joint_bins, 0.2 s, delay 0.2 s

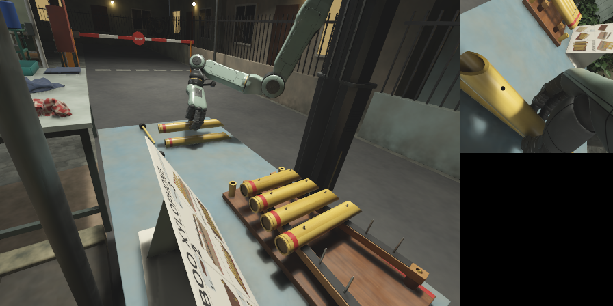R joints 23 12 92 35 -106 -119, 537 -79 91, 30 -7 -95, -16 98 -12, 35, tips 19 28 149, 31 83 150, 8 82 149, -13 51 68. Torso joints 758. Base. Camera 618 862 463, -24 -85 -48, -97 23 9

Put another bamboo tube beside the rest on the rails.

108 118 143 134 132 148 46 128 128 128 128 128 128 128 128 128 128 128 128 128 128 128 128
